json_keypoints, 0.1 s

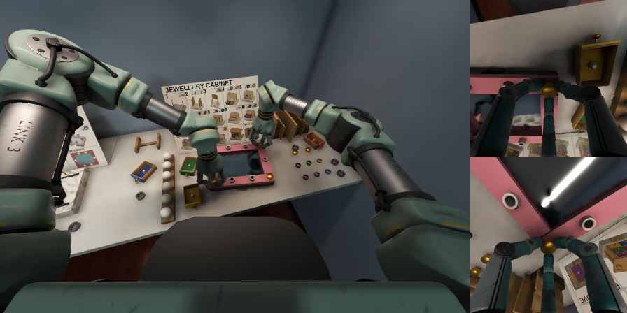R 616 -120 859, 0 -1 -100, 85 53 -1, 24, tips 0 -21 146, 17 10 147, -17 10 147. L 418 83 859, 0 0 -100, -60 80 0, 23, tips 0 20 147, 17 -10 147, -17 -9 147. Base. Head 0 50. Camera 104 0 1378, 64 0 -77, 0 -100 0
{"right": {"points": [616.1, -119.3, 979.1, 597.2, -131.7, 859.2, 634.4, -108.7, 859.0], "thumb": [0.0, -20.6, 146.4], "index": [16.7, 9.6, 146.6], "middle": [-17.3, 9.7, 146.7]}, "left": {"points": [418.6, 83.4, 979.2, 405.3, 100.3, 859.1, 431.1, 65.4, 859.2], "thumb": [0.0, 19.6, 147.2], "index": [17.3, -9.8, 146.8], "middle": [-17.2, -9.1, 146.6]}, "base": [0.0, 0.0, 0.000], "head": [-0.001, 0.873]}

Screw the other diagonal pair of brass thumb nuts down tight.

{"right": {"points": [616.0, -119.2, 980.1, 598.2, -138.3, 860.3, 633.5, -102.0, 860.0], "thumb": [0.0, -24.1, 146.4], "index": [20.7, 12.1, 146.6], "middle": [-20.8, 12.3, 146.7]}, "left": {"points": [418.9, 84.4, 980.0, 399.2, 100.6, 860.0, 437.7, 67.0, 860.0], "thumb": [0.0, 24.7, 146.6], "index": [21.3, -12.3, 146.2], "middle": [-21.2, -11.6, 146.1]}, "head": [-0.004, 0.872]}
